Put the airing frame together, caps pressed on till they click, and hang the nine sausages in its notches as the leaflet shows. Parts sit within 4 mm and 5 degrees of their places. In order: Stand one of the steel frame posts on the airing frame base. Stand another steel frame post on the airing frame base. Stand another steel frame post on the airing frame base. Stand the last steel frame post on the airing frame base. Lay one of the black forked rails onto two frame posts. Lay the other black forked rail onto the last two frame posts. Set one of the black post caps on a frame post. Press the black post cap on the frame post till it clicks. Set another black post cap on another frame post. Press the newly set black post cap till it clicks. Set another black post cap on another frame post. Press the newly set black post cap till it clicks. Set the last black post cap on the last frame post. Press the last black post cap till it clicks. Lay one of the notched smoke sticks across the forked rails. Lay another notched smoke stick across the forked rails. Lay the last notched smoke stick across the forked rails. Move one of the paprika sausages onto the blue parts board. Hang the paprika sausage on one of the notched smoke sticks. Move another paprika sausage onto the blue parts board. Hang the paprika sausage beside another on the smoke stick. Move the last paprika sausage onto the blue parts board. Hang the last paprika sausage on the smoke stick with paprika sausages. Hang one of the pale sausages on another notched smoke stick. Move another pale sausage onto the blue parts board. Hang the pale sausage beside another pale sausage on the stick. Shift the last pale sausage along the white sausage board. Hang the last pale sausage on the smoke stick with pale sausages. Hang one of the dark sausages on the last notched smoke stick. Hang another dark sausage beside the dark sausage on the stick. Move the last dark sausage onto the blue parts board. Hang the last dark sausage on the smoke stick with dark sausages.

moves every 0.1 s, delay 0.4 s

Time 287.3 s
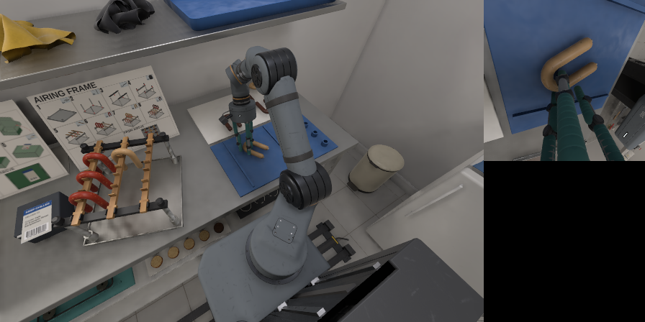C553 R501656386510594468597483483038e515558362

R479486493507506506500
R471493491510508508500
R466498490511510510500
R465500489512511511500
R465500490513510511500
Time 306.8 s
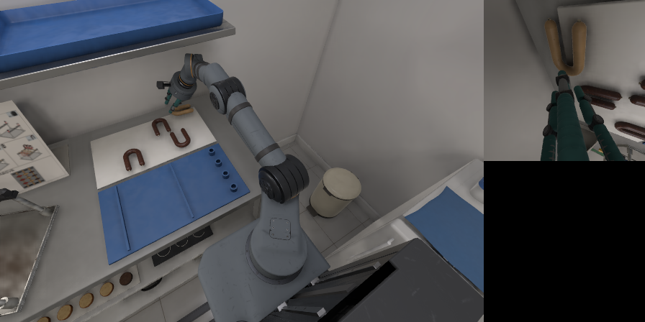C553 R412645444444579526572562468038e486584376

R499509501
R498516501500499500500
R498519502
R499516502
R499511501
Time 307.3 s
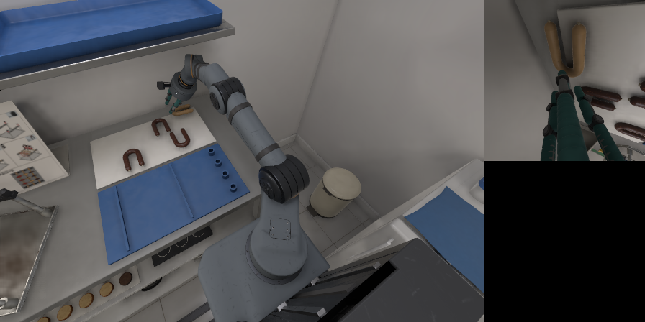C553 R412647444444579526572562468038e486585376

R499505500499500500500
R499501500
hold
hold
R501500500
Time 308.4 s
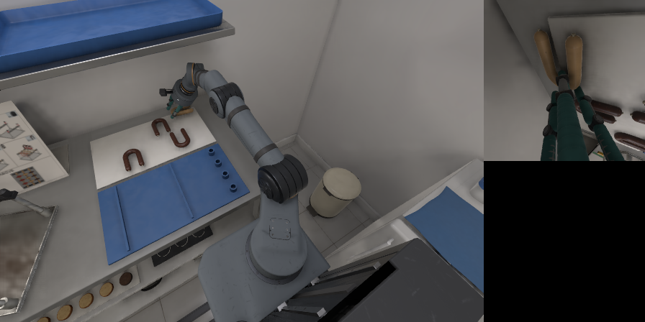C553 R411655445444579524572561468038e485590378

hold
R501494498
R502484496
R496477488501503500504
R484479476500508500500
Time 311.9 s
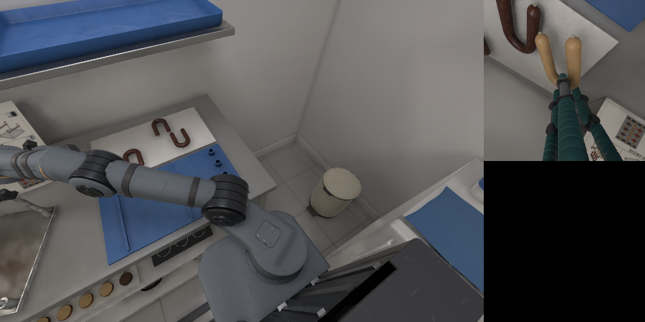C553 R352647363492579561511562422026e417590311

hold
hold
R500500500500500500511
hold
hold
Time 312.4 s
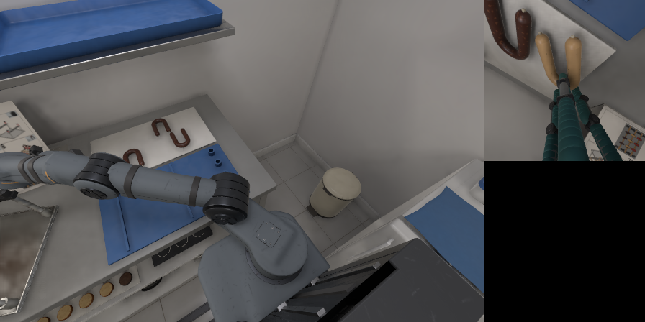C553 R352652362492579561511562422026e417593312

hold
hold
R501495500
R501489500
R506483502499497500500
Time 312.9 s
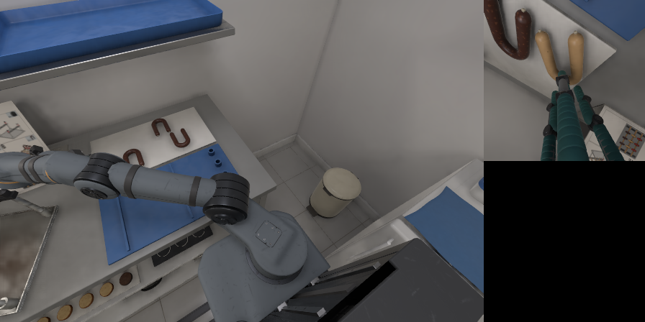C553 R352652362492579561511562422037e417593312

R515480504498494499500
R528483509496490498500
R537490511495485497500
R543495512494483496500
R545496510493482496500
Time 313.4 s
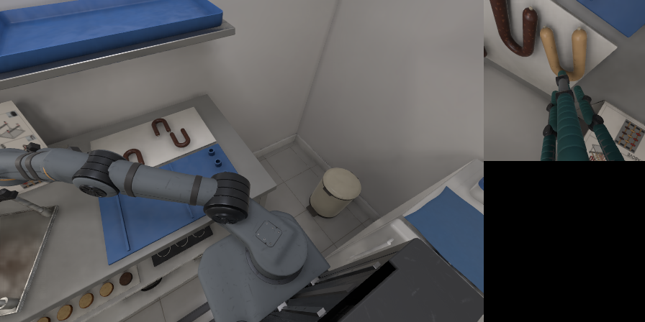C553 R353648363491579561513561422037e419589313

R545498510493482496500
R546499511493482496500
R545499511493483496500
R543500510493483496500
R535501507494486496500
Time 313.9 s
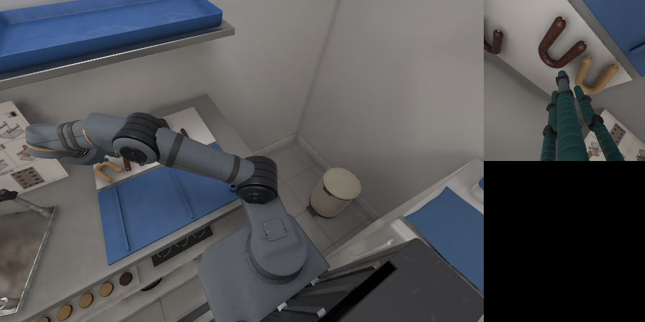C553 R373642368480584550537554425037e446573325

R525500505496490497500
R514500503497494498500
hold
hold
R500501500
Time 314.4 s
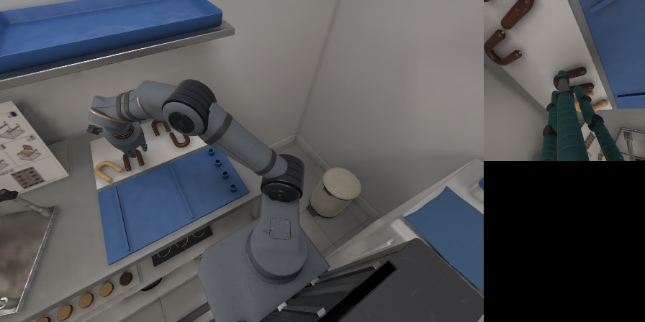C553 R397642373472590533564543437037e473560334

hold
B500504500
B500514500
B500527500
B500539500
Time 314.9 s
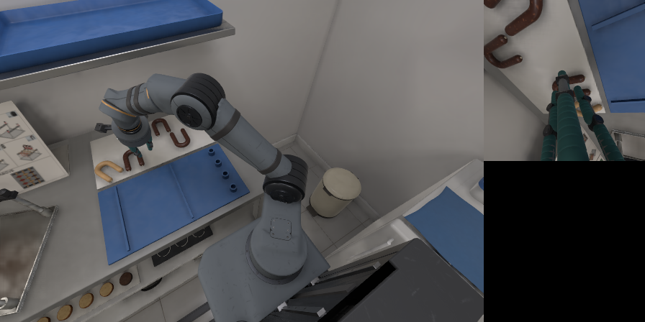C553 R400642374472591530567541438037e475559335

B500548500
B501555500
B501560500
B500561501
B500560501
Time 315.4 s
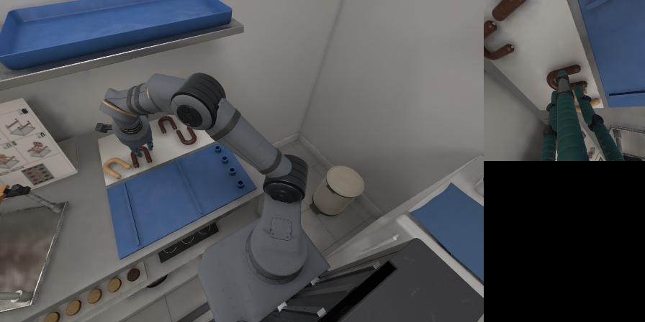C553 R399642374472591530567541438037e474559335

B500555500
B500548500
B500538500
B500527500
B500513500
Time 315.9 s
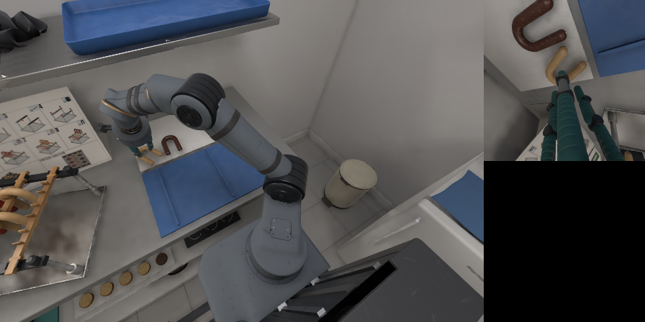C553 R400642374472591530567541438037e475559335

hold
hold
hold
hold
hold
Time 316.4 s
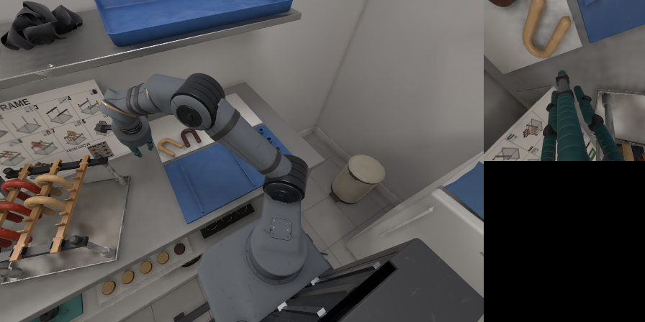C553 R400642374472591530567541438037e475559335

hold
hold
R502505511499497499540
R504510523498494499540
R507513538497490499540
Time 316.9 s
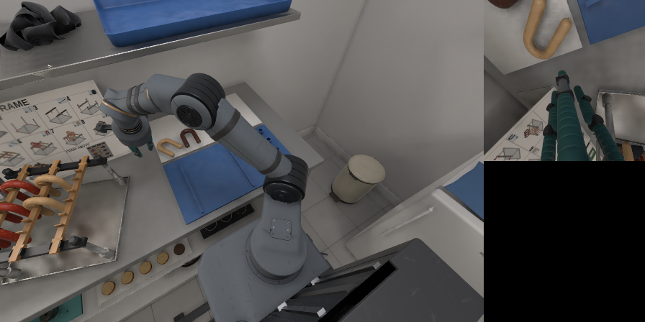C553 R400642374472591530567541438037e475559335

R510512545496488498540
R509508541496489498533
R506504529498491499500
R504501515499495500500
hold
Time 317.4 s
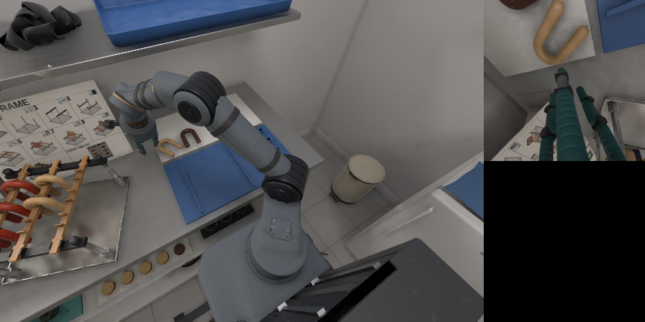C553 R402646386471593524575537445056e474563346

hold
hold
hold
hold
hold
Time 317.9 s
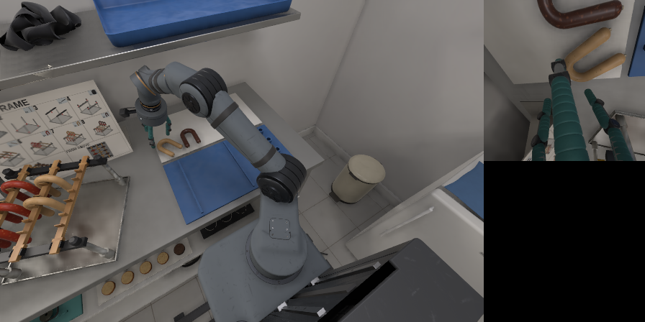C553 R404648397470594517581534452085e474566352

hold
R501500501
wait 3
R499505500498499495500
R499511501495499490500
R497516501492499487500
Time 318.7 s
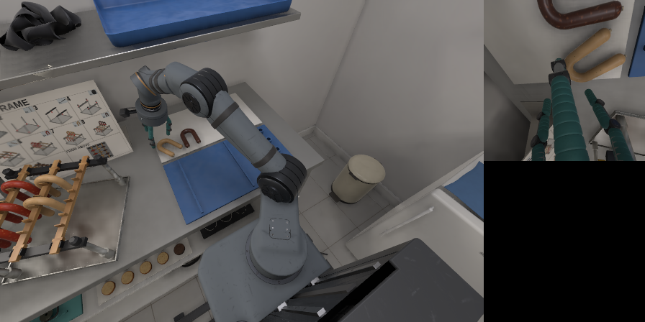C553 R405648397470594517581534452085e474566352

R497518501491499485500
R498516501493500486500
R498513500495500489500
R500506500497500494500
hold
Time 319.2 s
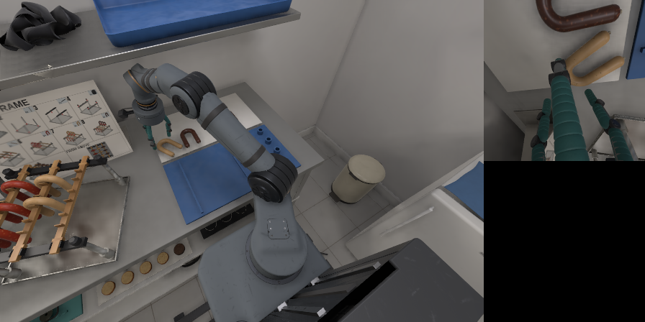C553 R404653397485599508585517451085e460574357

R501500500
hold
R499500500500500499485
hold
hold
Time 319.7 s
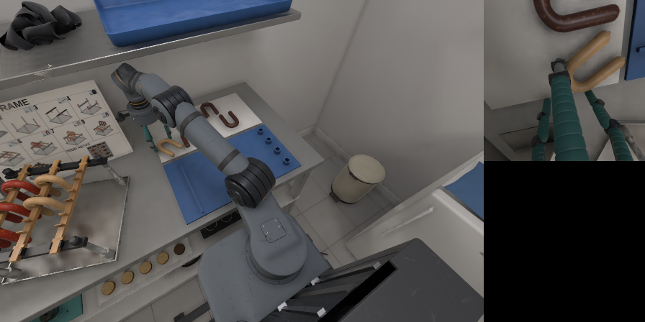C553 R404657398498600500587502450085e450581359

hold
hold
hold
R500499500
R500493501502500504500
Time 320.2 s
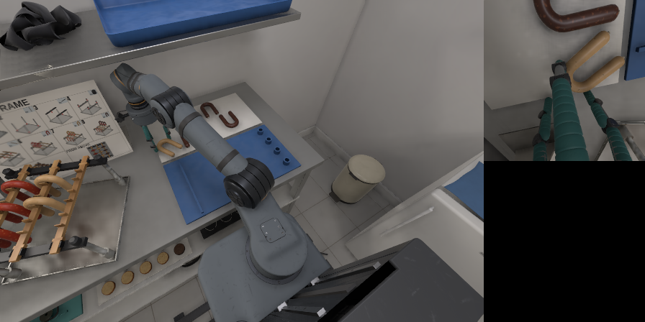C553 R404657398499600500587501450077e450582359

R501485501505500508505
R503479500507500513500
R503479498508500516500
R502480493508501515500
R500481484508502513500e539478477
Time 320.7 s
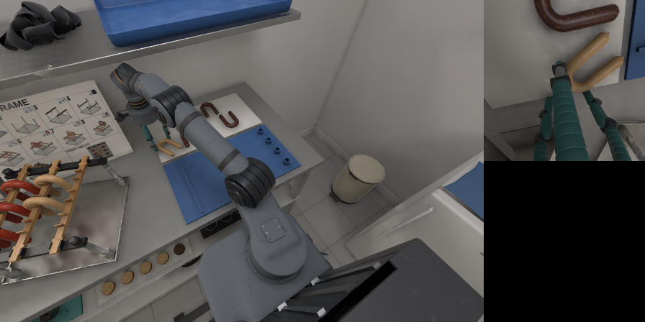C553 R404655398495600503587506450075e456576358

R499481468508504510500
R498480455506506507500
R493474454506507504500
R488469459506507504500
R485465463507507504500
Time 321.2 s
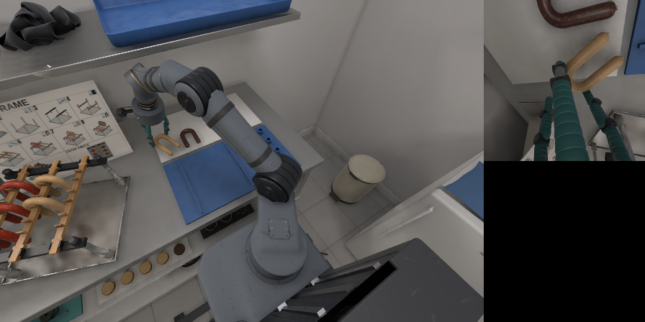C553 R405645393470593520580536452075e477561346

R484461464507508505500
R484460464507508505500
R483460465508507505500
R483461465508508505500
R483463463508509505500
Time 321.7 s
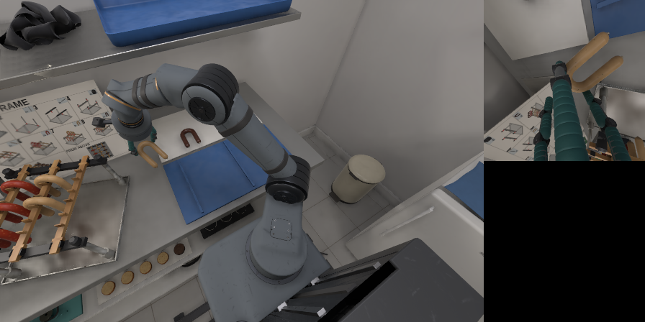C553 R399628370464586536568551448075e482551328

R481466460509509506500
R480470457510509506500
R480473456511509506500
R480473456511510506500
R480474456510510506500
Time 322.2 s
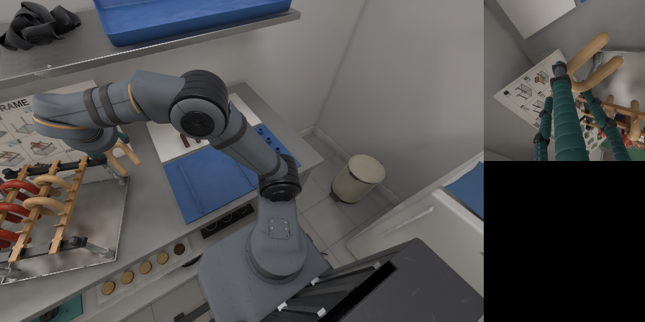C553 R390606349462576553554565446075e476549314

R479477455510510507500
R479483453511510507500
R478490450512510507500
R478496449512511507500
R477499450512511508500
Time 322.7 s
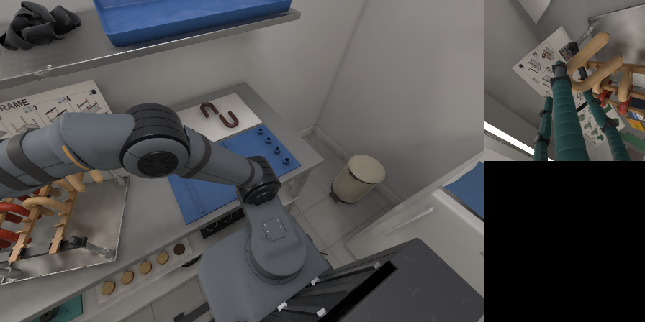C553 R380591325465560572536580451075e457553294

R473501457512510508500
R471502466511510507500e456539445
R477510480508507505500e467538463
R486521492504503503500
R494533500
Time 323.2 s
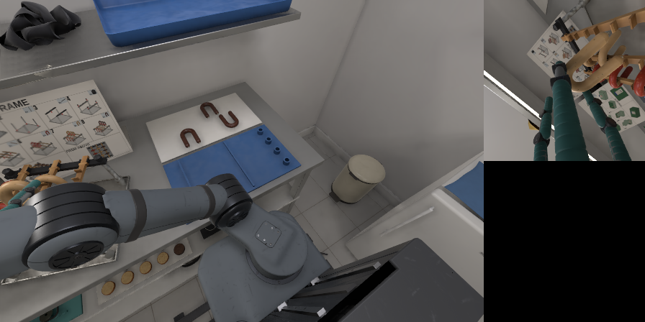C553 R368587299474539588515592463075e433566264

R498542501
R499541499
R500534499
R501519499
hold
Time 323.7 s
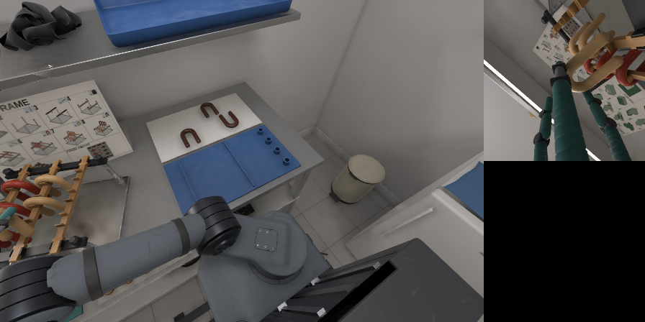C553 R359598291480529594505596472075e423583254

hold
hold
hold
R500502500
R500503500
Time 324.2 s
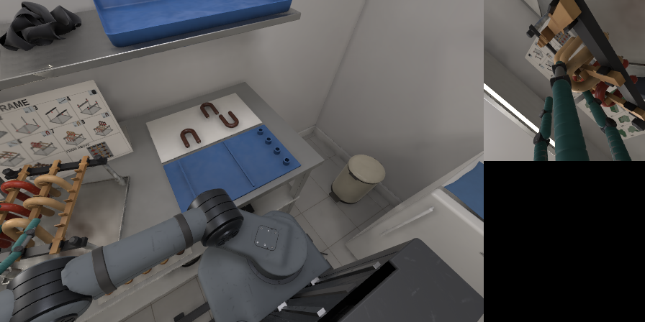C553 R359610291480529594505596471075e423588254

R499506501501500499500
R499508501
R499509501
R500509501
R500507502
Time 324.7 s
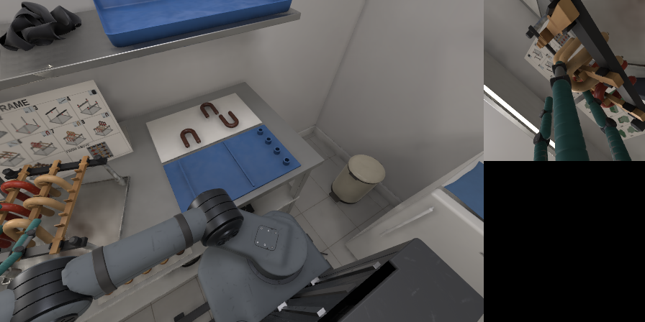C553 R359611291480529594506596471075e422589254

R499504502
hold
hold
hold
R500501501500500499510
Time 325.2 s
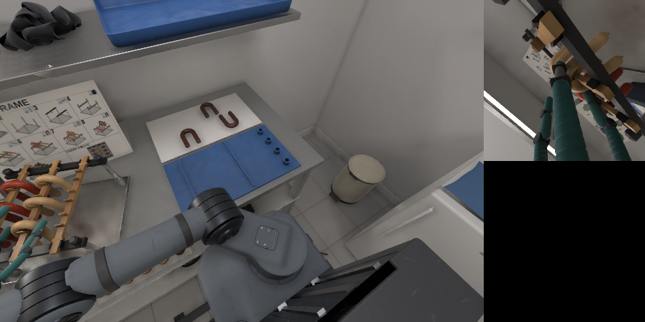C553 R358615292480529594506596472075e422591255

R500501501499500499508
R500500500500501500500
hold
R501496496
R503492493
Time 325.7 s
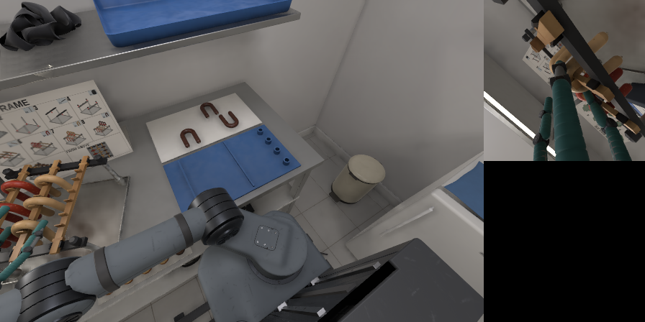C553 R358616292481529594507596471082e422591255

R511486491
R520481492
R532478497
R542478502500500500500
R547480505
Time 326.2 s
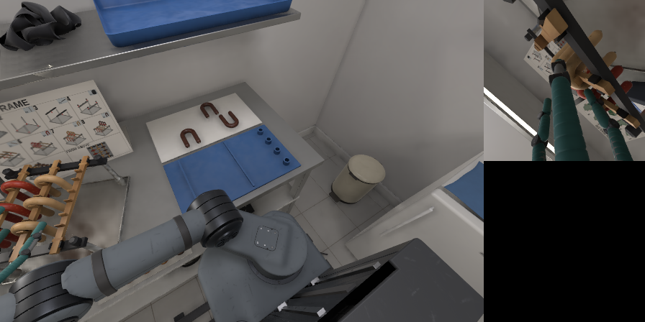C553 R360612290481529594507596472083e423588254

R545481506
R534486504
R522492503
R510497502
R503499501
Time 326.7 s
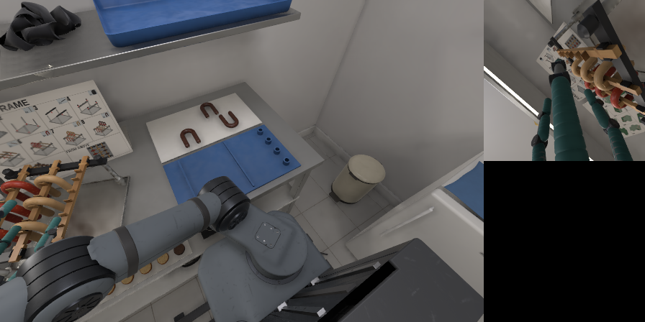C553 R380602289479529593507596472083e436575259

hold
hold
B500498500
B500490500
B500475500
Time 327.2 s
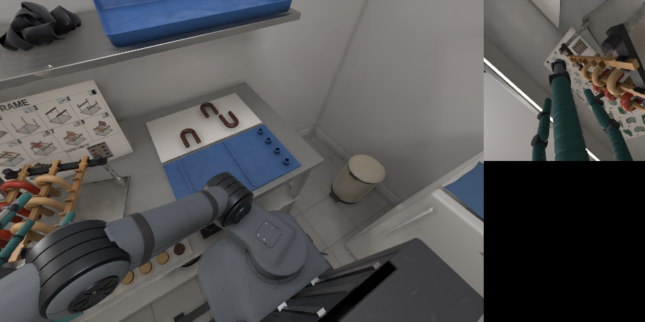C553 R388598290480529594507596472083e444568262

B500461500
B500454500
B500456500
B500465500
B500482500
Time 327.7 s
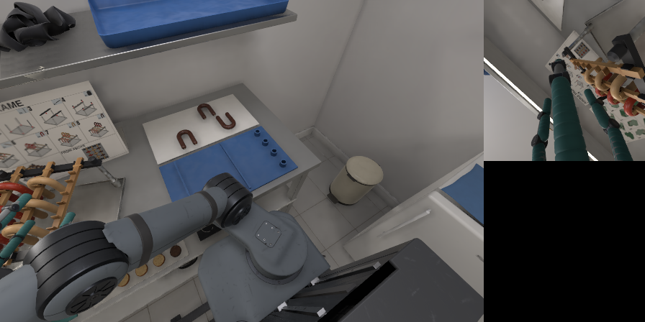C553 R388598291481529594507596472083e444568262

hold
hold
hold
hold
hold
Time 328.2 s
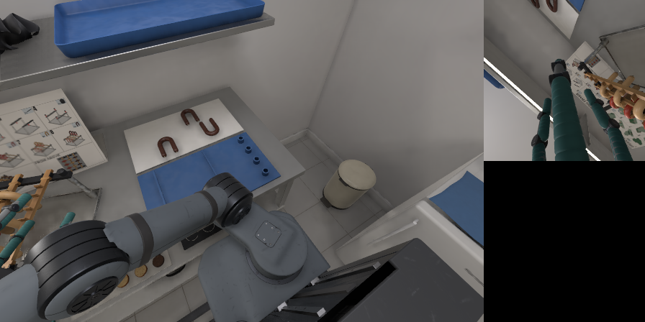C553 R388598290480529594507596472083e443568262

hold
hold
R500500502500500499500
R499503509500501497500
R498507521499502492500
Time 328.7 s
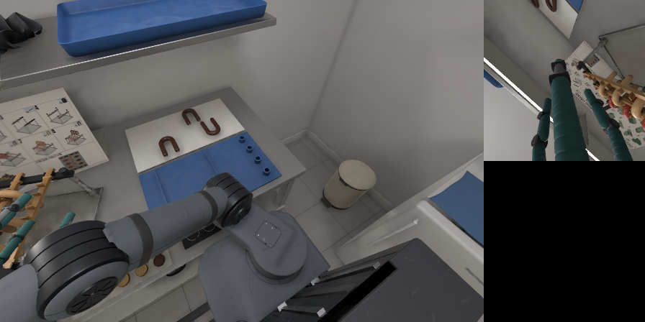C553 R388598290481529594507596472083e444568262

R497512534497502487500
R498517547495503483500
R500523557492503480500
R503530566488502478500e494498546
R507535573484501478500
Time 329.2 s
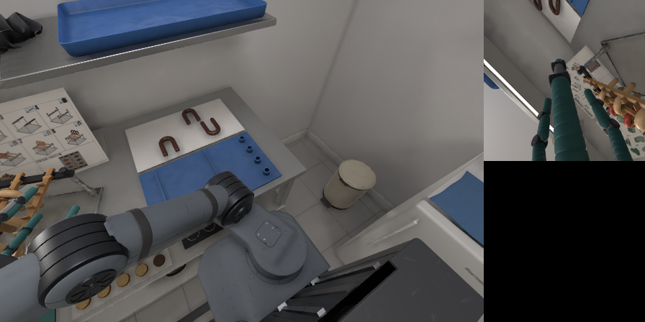C553 R387600297485531594515594471083e442568265

R512540575480500480500
R516544575477499483500
R519546574474499488500
R520545569473498495500
R521541564474497501500
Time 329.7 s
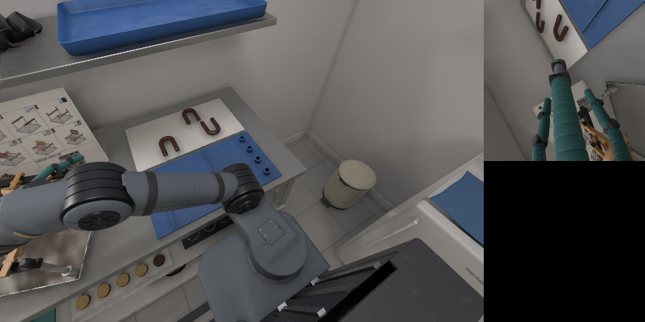C553 R390618336508555583550570449083e439569294

R520534560476498507500e533497560
R517527556479499511500
R515519553483499514500
R513511550488500516500
R512505545492501515500
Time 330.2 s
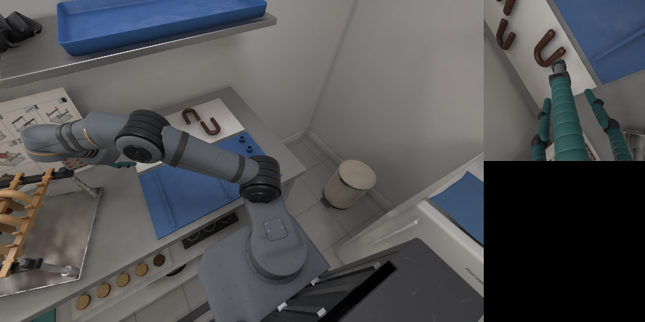C553 R401642374512586550557535426083e449571328

R510502537495501513500
R508500529497501511500
R506498520499501508500
R503498509
R500500502500500501500
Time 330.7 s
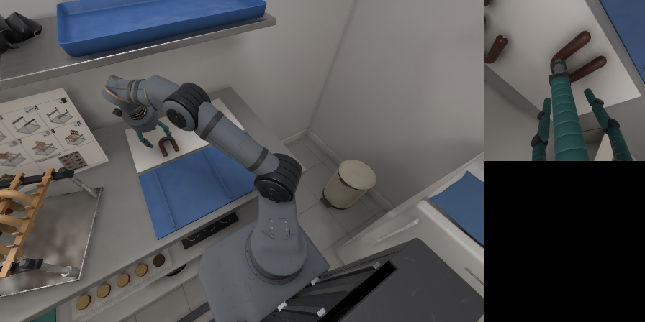C553 R408648400490595531549532419083e467572349

hold
R500500500
hold
hold
hold
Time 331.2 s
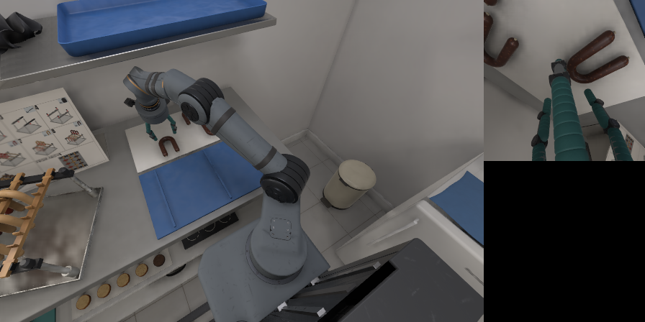C553 R410648405483594530546534418083e472572352

R499500499
hold
hold
hold
R500506500496500497500
R499511500491500495500
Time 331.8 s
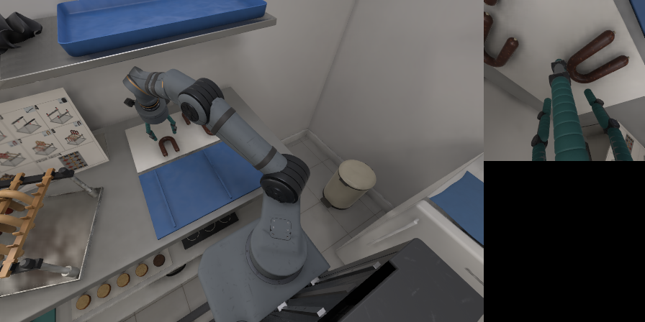C553 R410648405483594530546534418083e472572352

R497516501487500493500
R497518501484500491500
R497516500486500492500
R498513499490500494500
R500506500495500497500
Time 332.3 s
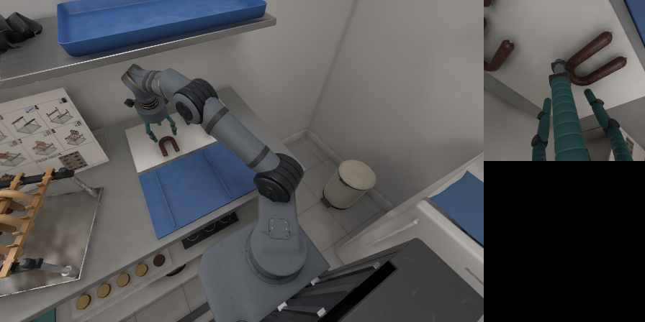C553 R409652405490598518548521414083e464576357

R501502501
hold
hold
hold
hold
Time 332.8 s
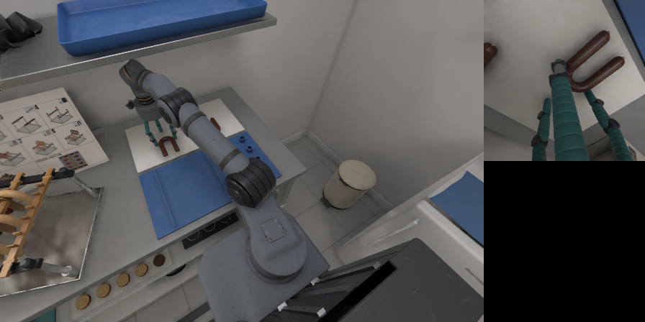C553 R409657405499600501549502413083e452585363

hold
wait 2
R500500500499500500488
hold
hold
R500500500
